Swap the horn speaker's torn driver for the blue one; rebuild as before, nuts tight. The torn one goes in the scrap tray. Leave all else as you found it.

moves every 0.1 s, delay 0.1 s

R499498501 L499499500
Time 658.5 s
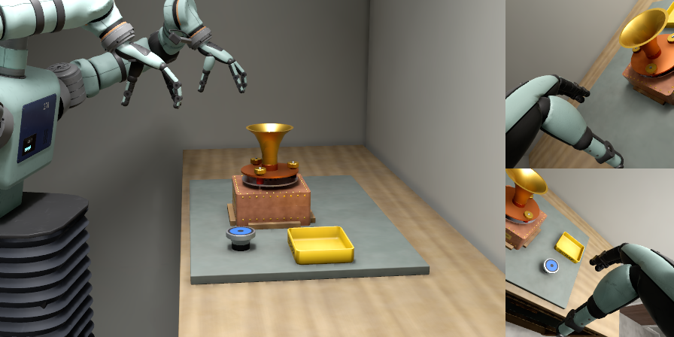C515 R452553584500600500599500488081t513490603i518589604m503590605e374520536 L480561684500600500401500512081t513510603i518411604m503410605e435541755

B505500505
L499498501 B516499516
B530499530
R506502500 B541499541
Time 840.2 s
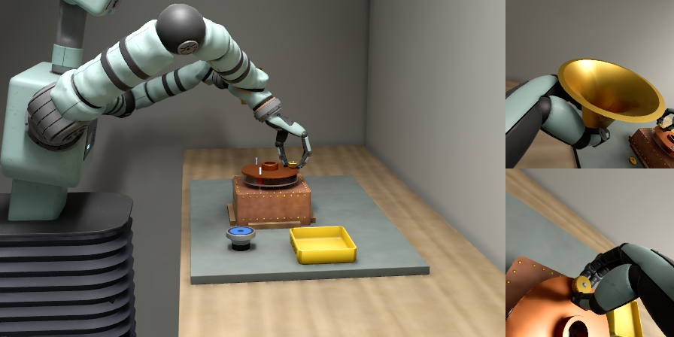C515 R521596639500600499600500491019t514524604i520557605m505554605e465521581 L493571744509531405400500490028t513482604i520442605m505440605e397585791

R498498499501452501500t500516495i499490497m500492497
R498498499501455500500t500517495i499489497
R498498499502472499500m499491496
hold
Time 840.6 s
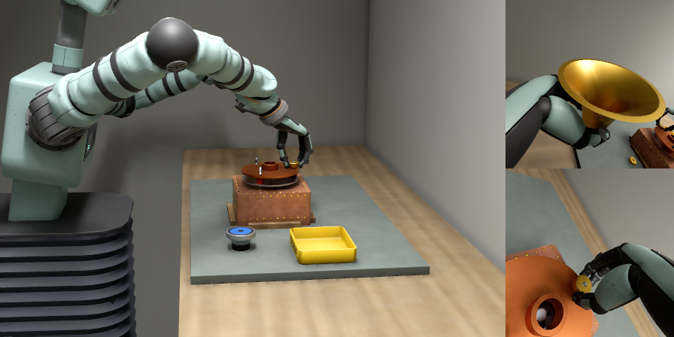C515 R521596639501600499587500549018t513525604i521557605m505554605e463526569 L493572744509531405400500490028t513482604i520442605m505440605e397585791

R497498500501498500500t501515495
Rt501513496m500492497
Ri498490497
Rt501509497i498492498m501494498
Rt500503499i500497499m500498499
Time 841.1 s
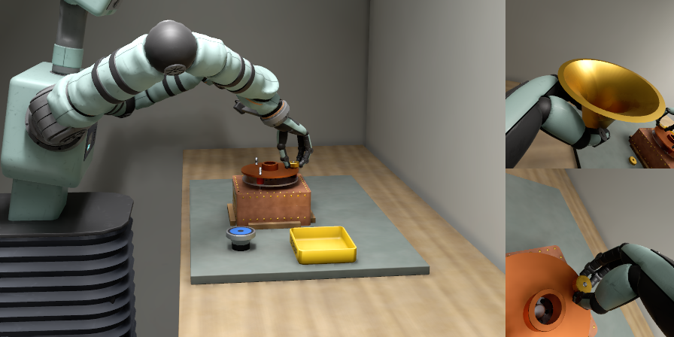C515 R521596639501600499586499551018t513525604i520557605m504554605e463526568 L493572744509531405400500490028t513482604i520442605m505440605e397585791

R497498499500504501500t500499500i501500500m499500500
R496499499500524501500t500499500i500501500m499501500
R497499500501547500500t500498500i500502500m500501500
R498498500501557499500t500497500i499502500m500501499
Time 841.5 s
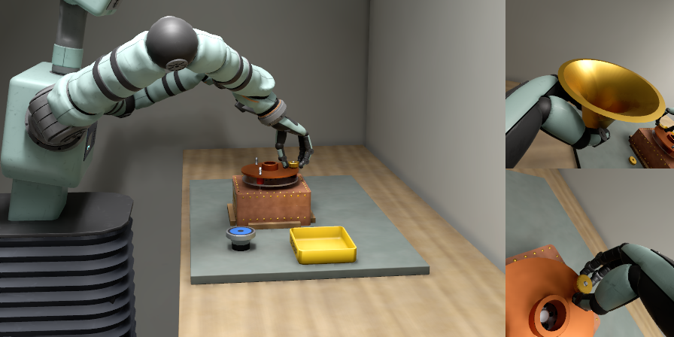C515 R520596639500600499598500518022t513524604i521560606m504557606e464523574 L493571744509531405400500490028t513482604i520442605m505440605e397585791

R499498500500558499500t500495500i500503500m500504499
R499499499500558499500t500495500i499503499m501505499
R499499499500559499500i500500499m501503500
R499499499500559499500i499499500
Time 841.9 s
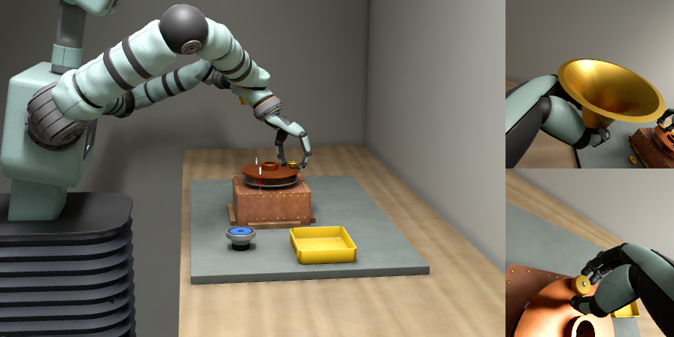C515 R520596639500600499577500436031t513519604i520562605m505561605e468520595 L493572744509531405400500490028t513482604i520442605m505440605e397585791

R499499499500558499500
R499499499500558499500
R498499499500557499500
R498499499500557500500
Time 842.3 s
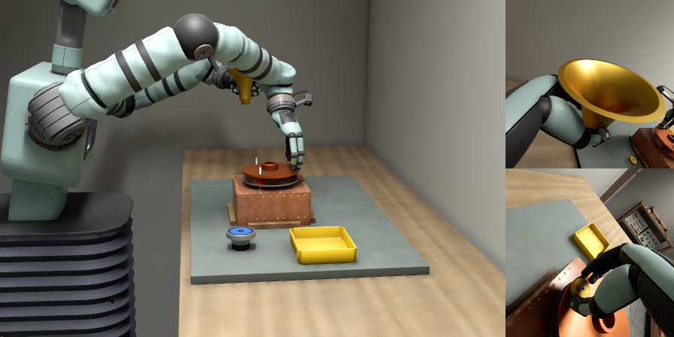C515 R521596639500600499499499400031t513518604i520561605m505561605e471527613 L493572744509531405400500490028t513482604i520442605m505440605e397585791

R499499499500556500500
R499499499500556499500
R499498498500556499500
R498498498500552499500
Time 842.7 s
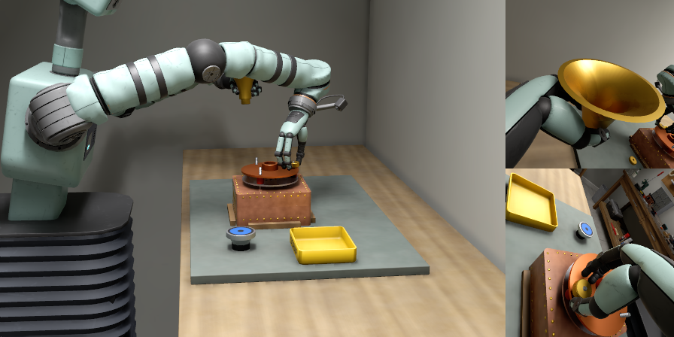C515 R521596639500600499423499436031t513518604i520561605m505561605e474542623 L493572744509531405400500490028t513482604i520442605m505440605e397585791

R497499499501547499500e505525500
R496500498501543499500
R496500497500539500500m500503501
R496500497500536500500
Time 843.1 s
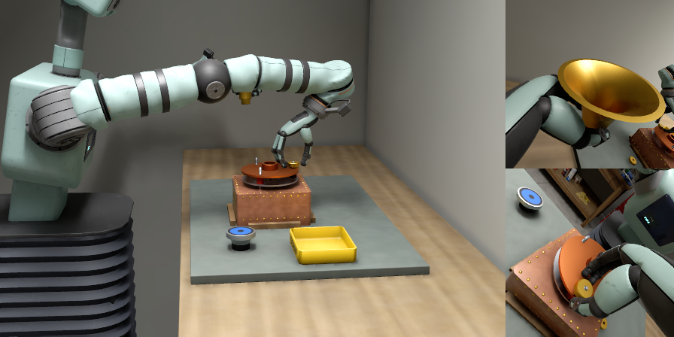C515 R521596639500600499400500498030t513518604i520561605m505559605e476548619 L493571744509531405400500490028t513482604i520442605m505440605e397586791

R496500497501537499500m500503501e504486457
R497499497501544499500e501484449
R497498497501551499500m499500500
R497498499500555499500m500499500
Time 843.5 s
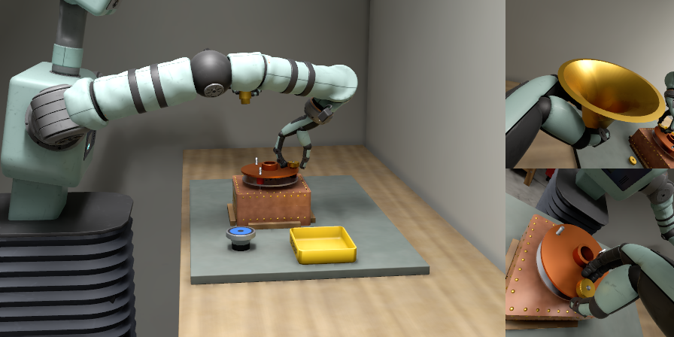C515 R521597639500600499420501560031t513518604i520561605m505562605e477540597 L493571744509531405400501490028t513482604i520442605m505440605e397585791

R498497500501557499500
R499497499501557499500
R498498499501557499500
R497498499501557499500
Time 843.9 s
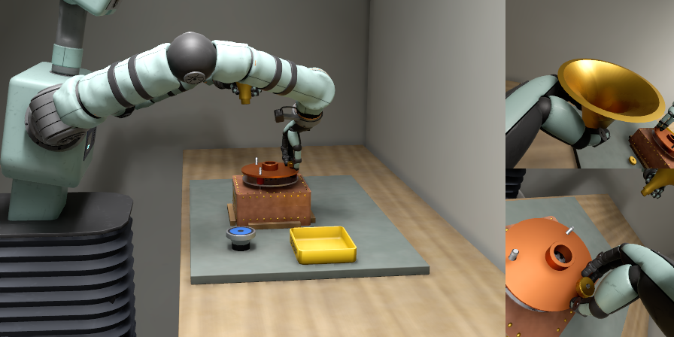C515 R521597639500600498494502600031t513518604i520561605m505561605e468529577 L493571744509531405400500490028t513482604i520442605m505440605e397585791

R497497499501552499500t500502501i500497500m500496500e478464499
R498497499501530499500t500504501i500495500m500494500
Rt500504500i500495500m500499499
Rm500498499
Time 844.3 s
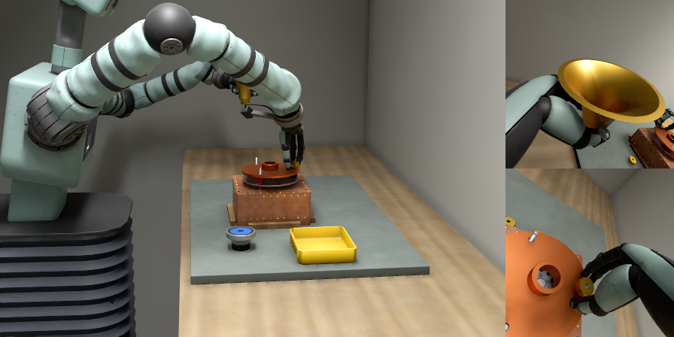C515 R520596640500600499541501591025t513521605i520558606m505559606e462519576 L493572744509531405400500490028t513482604i520442605m505440605e397586791

R499499497500493500500t500505498i500498499m500496498
R499499497500473500500t501511497i499495498m500493498
R499499498500454500500t502517494i499491497m500489496
R499499498500445500500t501516495
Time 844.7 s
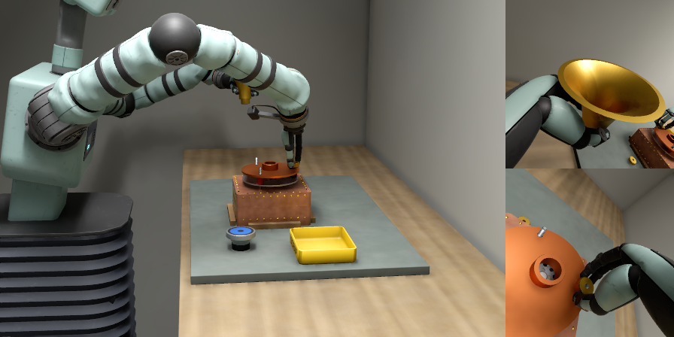C515 R521596639500600499504501600019t513526603i520557605m505558605e467527575 L493571744509531405400500490028t513482604i520442605m505440605e397585791

R499499498500443500500i499491497m500489496
R498499499500443501500i499491498
R497499499500444501500
R497499498500444501500t502515495 Lt500487497
